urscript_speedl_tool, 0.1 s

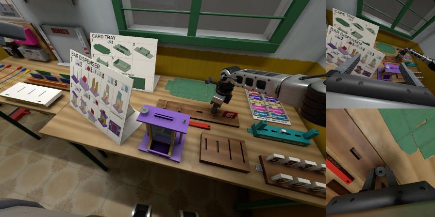R 270 494 430, 0 100 0, 60 0 80, 27. L -278 79 238, 50 50 71, 87 -24 -44, 110. Base. Camera 525, 0 75 66, 100 0 0

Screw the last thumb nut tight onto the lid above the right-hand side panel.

speedl(in_tool([0.004, -0.027, -0.110, 0.00, 0.00, -0.09]), a=5) # right
rq_move(254) # right
speedl(in_tool([0.000, 0.000, 0.000, 0.00, 0.00, 0.00]), a=5) # left
rq_move(0) # left
set_base([0.000, 0.000, 0.00])
